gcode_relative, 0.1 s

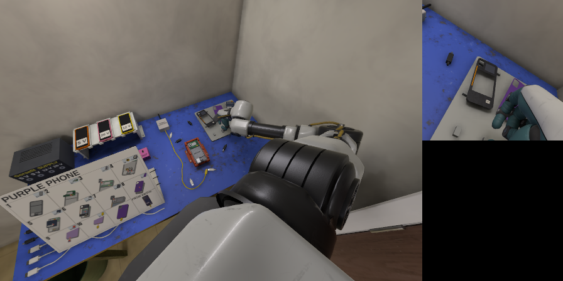R 367 -484 71, 3 9 -100, 91 -42 -1, 6, tips 17 32 106, 18 63 107, 7 43 75, -10 40 66, -22 39 60. Base. Head -47 55. Camera 41 -58 717, 39 -41 -82, -73 -68 0

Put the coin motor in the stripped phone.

G91 G1 X-5.6 Y-18.6 Z1.0 A0.2 B0.0 C-8.8 S5.9
